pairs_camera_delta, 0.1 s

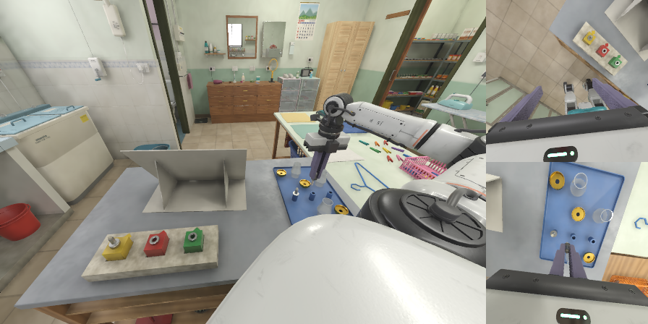R 275 48 617, 0 82 57, 100 -5 8, 11. L -348 95 119, 0 82 57, 62 -44 65, 128. Base. Head -52 34. Camera 537, 0 -83 -57

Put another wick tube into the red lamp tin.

R: position x=-47 y=+3 z=-21 rotation rx=-0.4 ry=+0.0 rz=-0.1 grip=-11 | L: position x=+0 y=+0 z=+0 | base forward=+0 left=+0 turn_left=+0.0 | head pan=+0.1 tilt=+0.0
